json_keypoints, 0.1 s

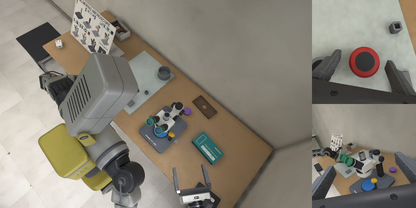R 253 -348 360, 55 83 -7, 83 -56 -1, 110. L 390 268 52, 59 -17 -79, -28 -96 -1, 82. Base. Camera 45 -296 1170, 33 28 -90, 75 -65 7
{"right": {"points": [186.7, -447.2, 367.7, 199.2, -311.5, 360.2, 307.2, -383.8, 359.2]}, "left": {"points": [318.9, 288.0, 146.4, 375.6, 218.9, 51.5, 404.3, 316.6, 52.1]}, "base": [0.0, 0.0, 0.000]}

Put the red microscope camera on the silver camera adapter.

{"right": {"points": [186.9, -447.3, 367.9, 199.4, -311.6, 360.4, 307.4, -383.9, 359.4]}, "left": {"points": [319.1, 288.0, 147.4, 381.4, 238.1, 52.6, 398.8, 297.4, 53.0]}, "base": [0.1, -0.1, 0.000]}
